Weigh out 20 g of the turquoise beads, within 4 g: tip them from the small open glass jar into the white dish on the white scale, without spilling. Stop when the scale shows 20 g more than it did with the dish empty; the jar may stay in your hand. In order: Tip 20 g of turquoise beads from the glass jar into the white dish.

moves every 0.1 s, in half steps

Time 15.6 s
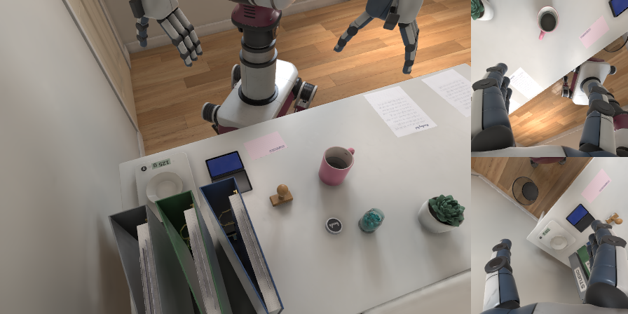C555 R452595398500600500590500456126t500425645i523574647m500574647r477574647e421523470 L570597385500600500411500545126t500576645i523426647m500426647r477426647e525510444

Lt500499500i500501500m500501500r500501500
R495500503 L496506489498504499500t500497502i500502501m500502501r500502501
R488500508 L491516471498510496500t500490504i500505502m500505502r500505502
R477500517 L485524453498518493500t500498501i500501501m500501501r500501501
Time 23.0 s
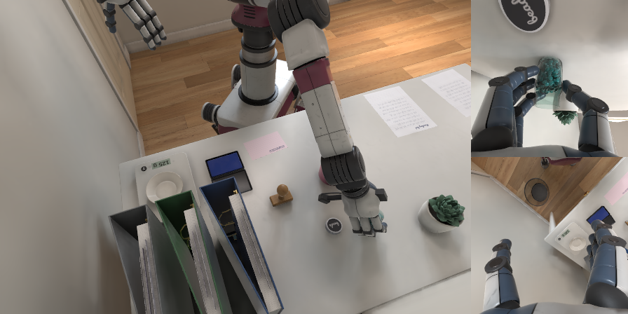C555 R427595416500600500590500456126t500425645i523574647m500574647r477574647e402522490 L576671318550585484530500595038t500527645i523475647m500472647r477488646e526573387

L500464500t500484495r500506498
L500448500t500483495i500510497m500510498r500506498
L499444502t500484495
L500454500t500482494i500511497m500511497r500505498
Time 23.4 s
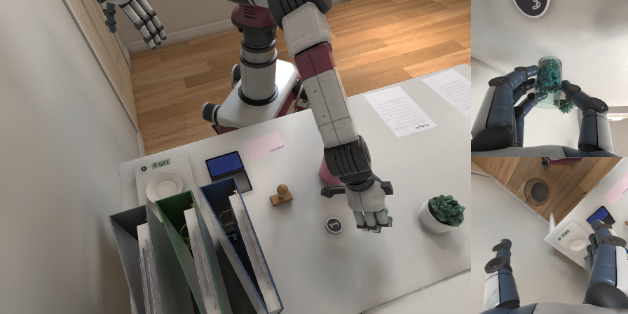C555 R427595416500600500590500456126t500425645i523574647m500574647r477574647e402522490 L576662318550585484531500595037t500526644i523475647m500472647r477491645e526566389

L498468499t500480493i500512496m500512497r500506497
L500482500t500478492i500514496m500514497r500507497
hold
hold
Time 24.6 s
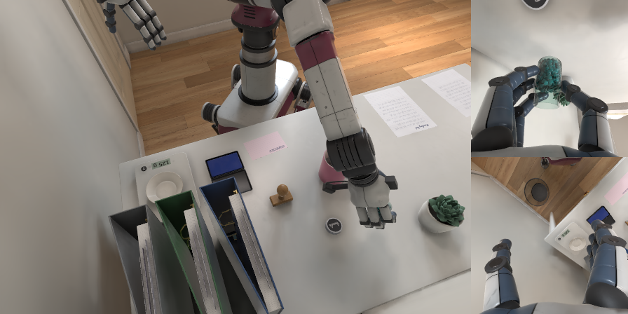C555 R427595416500600500590500456126t500425645i523574647m500574647r477574647e402522490 L576657318550585484530500595036t500526644i523475647m500472647r477492644e526563390

hold
hold
hold
hold
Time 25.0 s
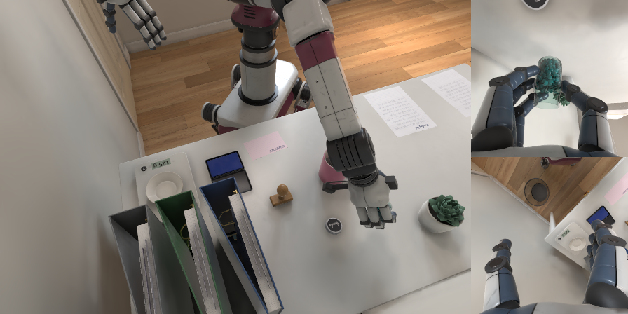C555 R427595416500600500590500456126t500425645i523574647m500574647r477574647e402522490 L576657318550585484530500595036t500526644i523475647m500472647r477492644e526563390

hold
hold
hold
hold
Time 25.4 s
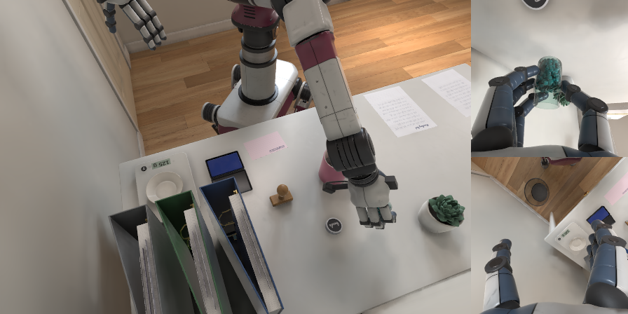C555 R427595416500600500590500456126t500425645i523574647m500574647r477574647e402522490 L576657318550585484530500595036t500526644i523475647m500472647r477492644e526563390

hold
hold
hold
hold
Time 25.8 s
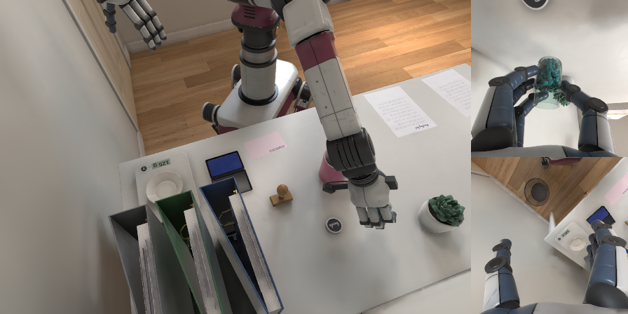C555 R427595416500600500590500456126t500425645i523574647m500574647r477574647e402522490 L576657318550585484530500595036t500526644i523475647m500472647r477492644e526563390

hold
hold
hold
hold
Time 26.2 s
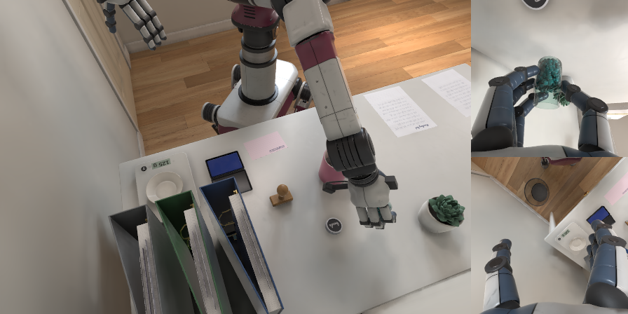C555 R427595416500600500590500456126t500425645i523574647m500574647r477574647e402522490 L576657318550585484530500595036t500526644i523475647m500472647r477492644e526563390

hold
hold
hold
hold
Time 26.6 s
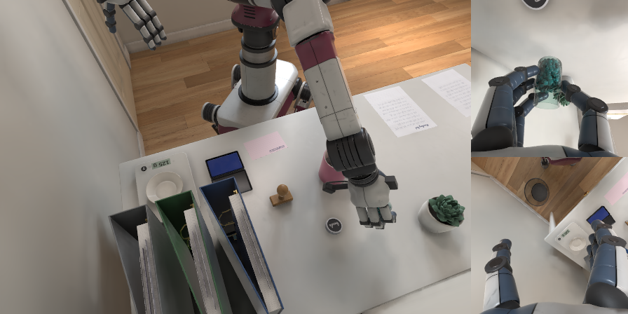C555 R427595416500600500590500456126t500425645i523574647m500574647r477574647e402522490 L576657318550585484530500595036t500526644i523475647m500472647r477492644e526563390

hold
hold
hold
hold
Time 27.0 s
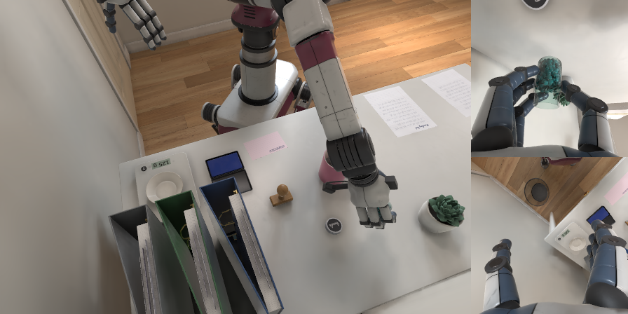C555 R427595416500600500590500456126t500425645i523574647m500574647r477574647e402522490 L576657318550585484530500595036t500526644i523475647m500472647r477492644e526563390

hold
hold
hold
hold
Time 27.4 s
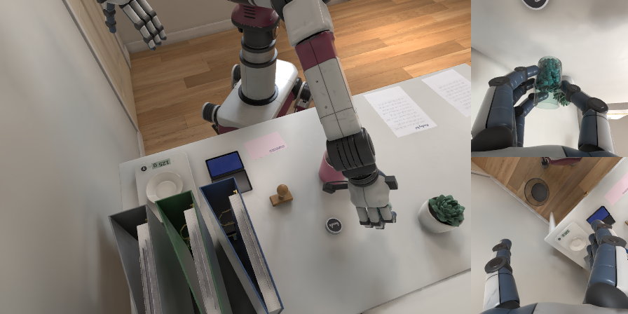C555 R427595416500600500590500456126t500425645i523574647m500574647r477574647e402522490 L576657318550585484530500595036t500526644i523475647m500472647r477492644e526563390

hold
hold
hold
hold
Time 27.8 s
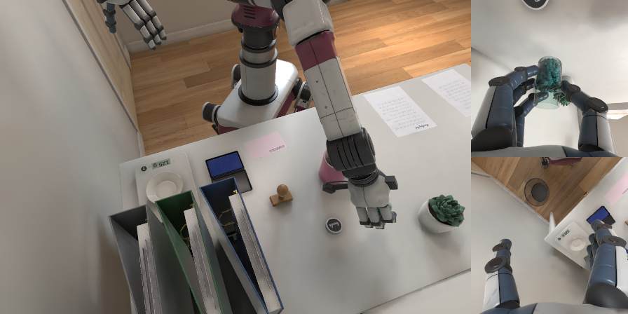C555 R427595416500600500590500456126t500425645i523574647m500574647r477574647e402522490 L576657318550585484530500595036t500526644i523475647m500472647r477492644e526563390

hold
hold
hold
hold
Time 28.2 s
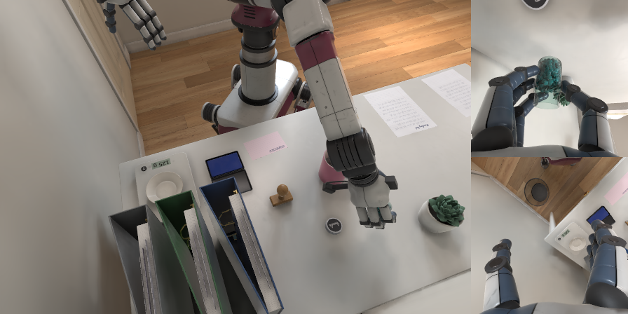C555 R427595416500600500590500456126t500425645i523574647m500574647r477574647e402522490 L576657318550585484530500595036t500526644i523475647m500472647r477492644e526563390

hold
hold
hold
hold
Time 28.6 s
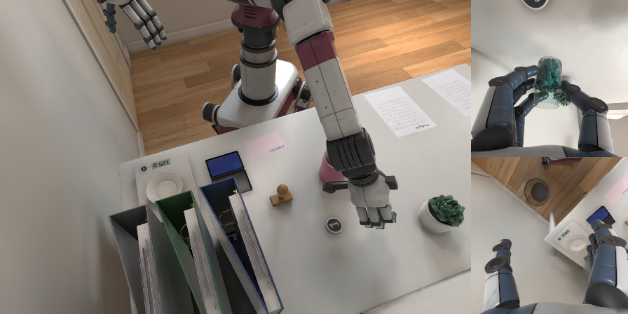C555 R427595416500600500590500456126t500425645i523574647m500574647r477574647e402522490 L576657318550585484530500595036t500526644i523475647m500472647r477492644e526563390

hold
L483486504
L462472510
L437460515
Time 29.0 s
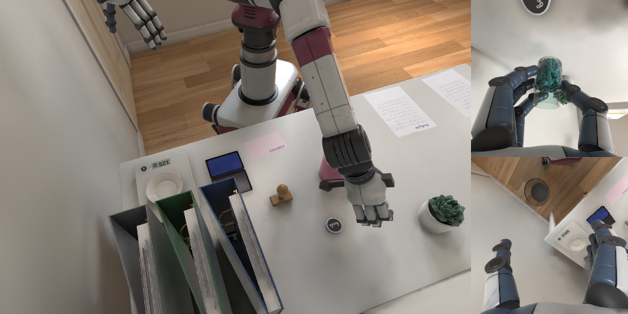C555 R427595416500600500590500456126t500425645i523574647m500574647r477574647e402522490 L573655319550585484531500595036t500526644i523475647m500472647r477493644e523561392

L422456520500502500500
L410460525499506504500
L401464529498508509500
L397468530500508513500
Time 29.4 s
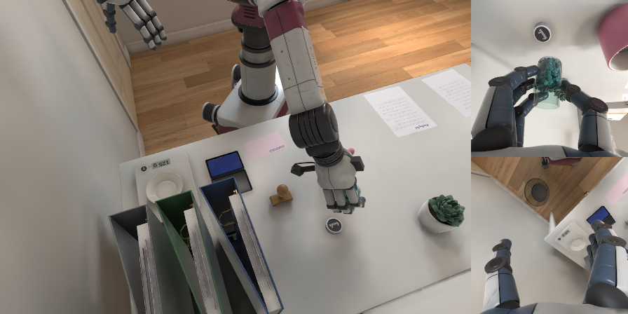C555 R427595416500600500590500456126t500425645i523574647m500574647r477574647e402522490 L554646324547586481534502594036t500526644i523475647m500472647r477493644e513553401

L395474531500508516500
L395480531498510517500
L395484531498510517500e487460536
L395486531498510517500e499462528
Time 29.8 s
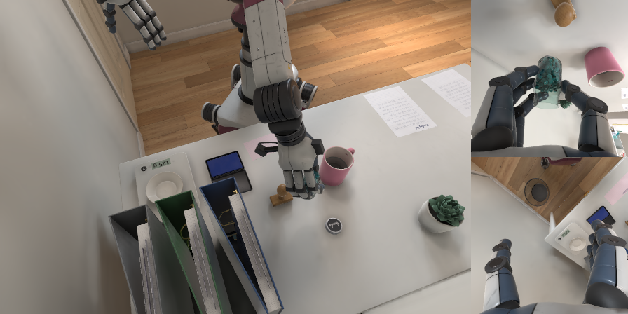C555 R427595416500600500590500456126t500425645i523574647m500574647r477574647e402522490 L532642331536590477540507591036t500526644i523475647m500472647r477493644e508545410

L395490531500510518500e509464521
L395494531499510520500e509468521
L393496529500510521500e503476518
L393498526500510521500e511480509
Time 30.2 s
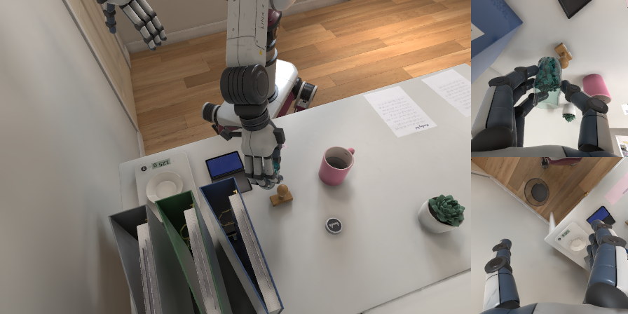C555 R427596416500600500590500456126t500425645i523574647m500574647r477574647e402522490 L509641337522594474545514588036t500526644i523475647m500472647r477493644e508538415

L394498528500510521500
L394506528502510523500
L390508521502512523500
L393510524502512523500
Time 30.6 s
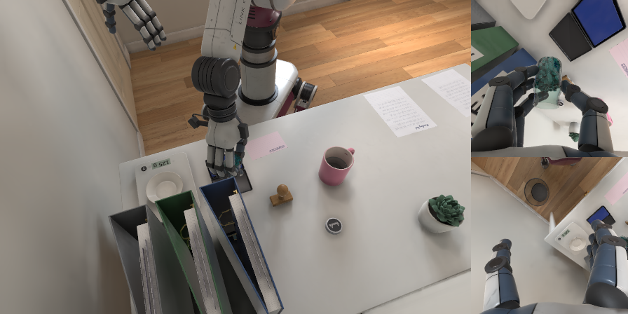C555 R427595416500600500590500456126t500425645i523574647m500574647r477574647e402522490 L486642342505596473549521585036t500525644i523475647m500472647r477493644e508537416

L394512525502512523500
L394518522502512525500
L392522518503512527500
L395526515503512527500
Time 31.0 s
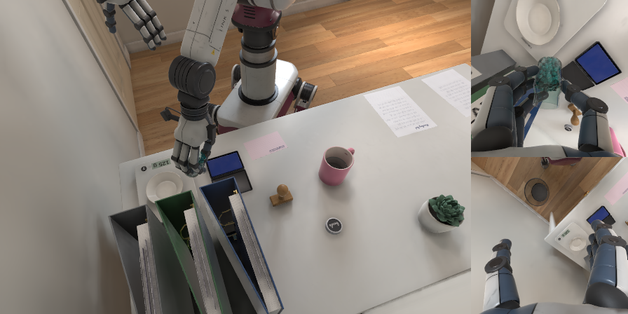C555 R427595416500600500590500456126t500425645i523574647m500574647r477574647e402522490 L463645347487596475552528581036t500525644i523475647m500472647r477493644e506541414

L397530512503512527500
L398536508504514530500
L401540505505516531500
L415540501506514529500
